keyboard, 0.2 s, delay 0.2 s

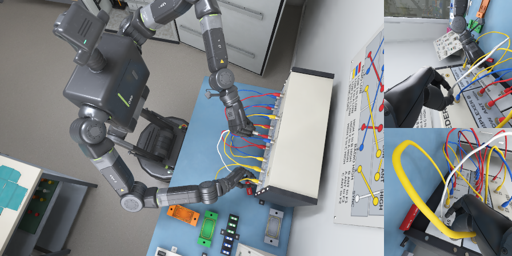R 139 1054 124, 84 47 -25, 29 0 96, 8, tips 17 30 124, 16 63 126, 7 45 64, -10 43 57, -22 42 52. L 120 827 276, 73 65 -22, 29 0 96, 2, tips 13 -34 124, 16 -58 126, 7 -44 64, -10 -42 57, -22 -41 52. Base. Camera 1150, -11 93 34, 99 12 0

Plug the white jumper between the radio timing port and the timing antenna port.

R> a33 r29 w10 i1 j3 z4 middle 0 0 2 little 0 -1 2 L> x2
